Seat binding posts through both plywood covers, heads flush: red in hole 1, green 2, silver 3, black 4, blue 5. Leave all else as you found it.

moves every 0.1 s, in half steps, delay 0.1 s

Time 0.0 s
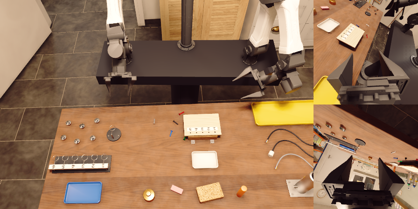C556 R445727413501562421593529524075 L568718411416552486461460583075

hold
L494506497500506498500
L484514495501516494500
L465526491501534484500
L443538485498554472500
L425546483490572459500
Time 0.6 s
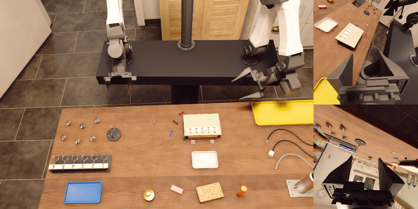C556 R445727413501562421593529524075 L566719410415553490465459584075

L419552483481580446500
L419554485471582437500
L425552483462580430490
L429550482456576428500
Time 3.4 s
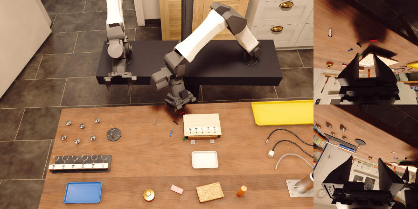C556 R445727413501562421593529524075 L505740401515587453582515555040

L538568519514494475500
L537560517512494479500
L527544512508496483500
L518526506505496490500
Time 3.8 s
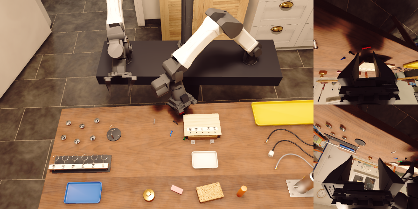C556 R445727413501562421593529524075 L510748404525588459582503557040

L508510501500498496500
L500498496498498500500
L498494496498500502500
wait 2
L494510495498498502500
L493524493498496502500
L493532493
L495534494
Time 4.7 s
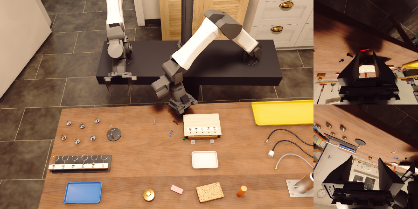C556 R445727413501562421593529524075 L510749404525588459582503557040

L503534494498496496500
L507528493497498494500
L508524497499498494500
L506524501500498496500
L506518501
L504510500
L506508501500500496500
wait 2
L502504500500502498500
L502502500
L510514499501504492500
L516526497499504488500
L512520499501504490500
L506512501501502494500
L504508500500502496500
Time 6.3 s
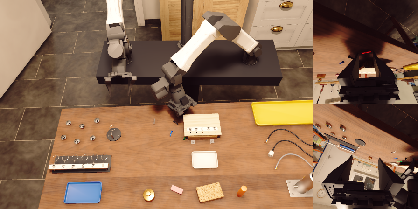C556 R445727413501562421593529524075 L510751404525588459582503557040

L504508500500500496500
hold
hold
L502504498500500498483
L500500498500500500500
L500498498
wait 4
L488486501505518506500
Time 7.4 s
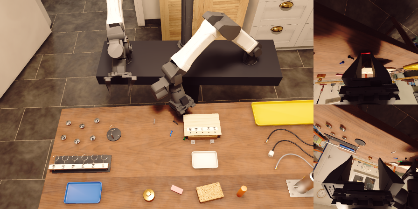C556 R445727413501562421593529524075 L510751404525588459582503557026

L476474500509538511500
L460466497515570515500
L449458489516596519500
L442458479510614521500
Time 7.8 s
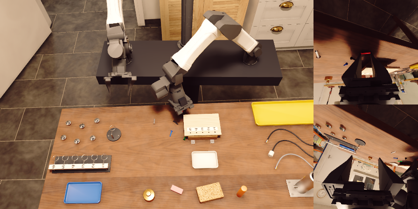C556 R445727413501562421593529524075 L508750405518590460590502544026

L440462475504622520500
L444470475497624516500
L446476479489624513500
L448478479481624512500
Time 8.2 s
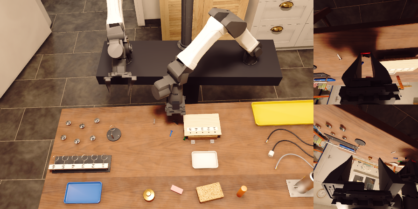C556 R445727413501562421593529524075 L501747402492592462600507496026

L452478480477622512500
L454488478473620510500
L458500478469616507500
L463514483471604506500
